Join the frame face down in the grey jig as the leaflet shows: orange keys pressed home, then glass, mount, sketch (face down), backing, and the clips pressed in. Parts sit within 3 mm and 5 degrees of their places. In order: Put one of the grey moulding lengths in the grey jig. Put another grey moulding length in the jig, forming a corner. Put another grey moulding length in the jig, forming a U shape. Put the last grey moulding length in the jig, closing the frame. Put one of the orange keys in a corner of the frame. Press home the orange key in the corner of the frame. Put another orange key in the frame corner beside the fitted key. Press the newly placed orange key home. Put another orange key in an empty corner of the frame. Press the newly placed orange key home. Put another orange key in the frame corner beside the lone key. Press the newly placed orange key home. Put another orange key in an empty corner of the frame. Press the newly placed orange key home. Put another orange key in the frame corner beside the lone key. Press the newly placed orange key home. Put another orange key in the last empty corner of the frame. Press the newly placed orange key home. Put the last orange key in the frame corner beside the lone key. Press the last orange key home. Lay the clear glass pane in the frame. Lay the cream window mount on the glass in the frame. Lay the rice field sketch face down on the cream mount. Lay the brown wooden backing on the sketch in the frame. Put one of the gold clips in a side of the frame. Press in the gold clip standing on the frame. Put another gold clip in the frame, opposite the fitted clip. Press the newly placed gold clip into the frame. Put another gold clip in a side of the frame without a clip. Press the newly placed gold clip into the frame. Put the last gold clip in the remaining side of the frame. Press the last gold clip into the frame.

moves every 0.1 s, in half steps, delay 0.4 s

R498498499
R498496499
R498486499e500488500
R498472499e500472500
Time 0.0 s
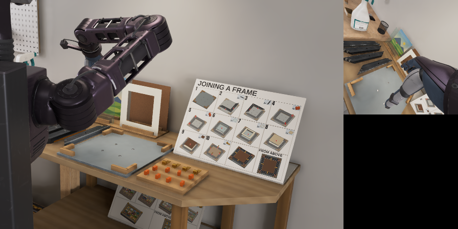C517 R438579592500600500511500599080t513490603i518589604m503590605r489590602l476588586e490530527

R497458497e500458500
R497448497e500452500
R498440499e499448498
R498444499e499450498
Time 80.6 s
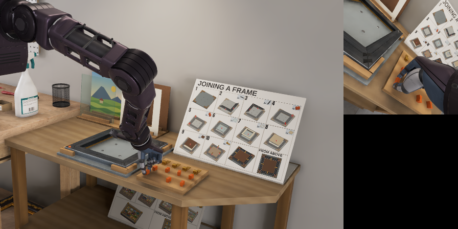C517 R489640551500600500555500583005t513526605i513551606m505536563r492533555l482533550e481547485

Rr500500498
Rm500500497r500500498l500500498
hold
R497482503m500500497r499500498l500500498
R492454507500498500500
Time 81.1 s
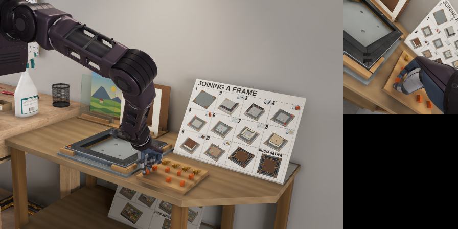C517 R489640551500600500555500583005t513526604i513549605m505537559r492533552l483533548e481547485

R470444519500490500500m500500498r500501498l500500498
R435464540500478500500m500500498l500501498
R407486559500468500500
R393498569500464500500
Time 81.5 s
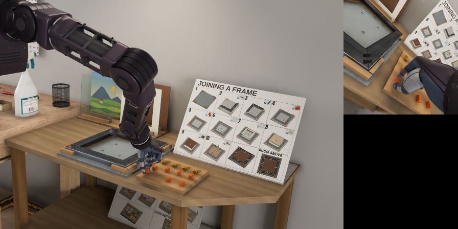C517 R489638552500600500555500584004t513526604i513549605m505537556r492533550l482533545e481547485

R389498570500462500500m500501499r499501499l500501499
R386500571500462500500
R387500571500462500500
R387500571501462502500e487566562
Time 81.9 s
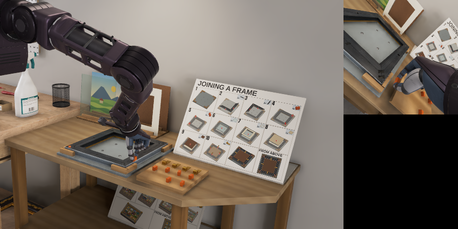C517 R476631560500600500541500591004t513526604i513549605m505537554r492534548l482534543e482546486

R387498571501462502500e486562573
R389498570500462500500
R389500570500462500500
R389500570500462500500
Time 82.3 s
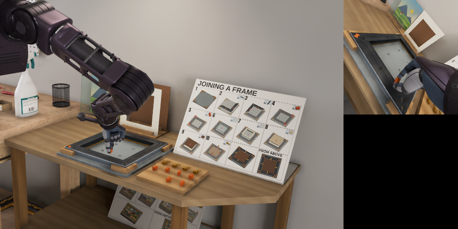C517 R454631573500600500517500599005t513526604i513549605m505538553r491535547l482535542e480560494

R407506559500468500500
R438516537500480500500
R470520517501490502500
hold
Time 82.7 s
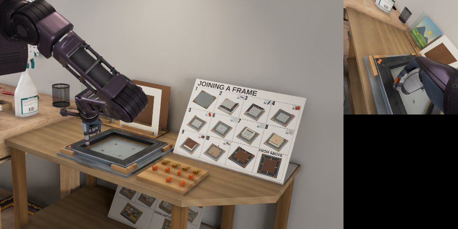C517 R433631587500600500491500600005t513526604i513549605m505538553r491535547l482535542e476572509

hold
hold
hold
hold
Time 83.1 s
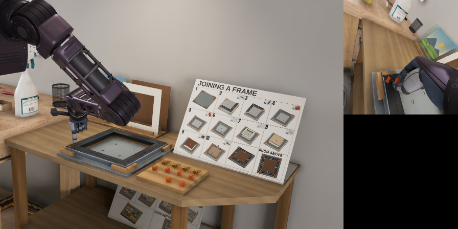C517 R422634594500600500478500597005t513526604i513549605m505538553r491535547l482535542e470579520

R498504499
R498508499
R498510499
R498510501
R498508501
R498508501
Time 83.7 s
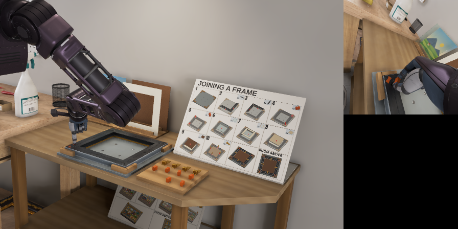C517 R422635594500600500478500597005t513526604i513549605m505538553r491535547l482535542e470580520

hold
hold
hold
Rt502509497i502492497r500501499
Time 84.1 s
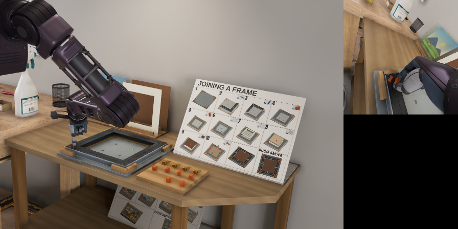C517 R422637594500600500478500598005t513526604i513549605m505538553r491535547l482535542e470580520

Rt501503499i501497499r500501500
Rt500499500i500501500r500499500
R498498501t499497500i499503500r500499500
Rt500495500i499505500
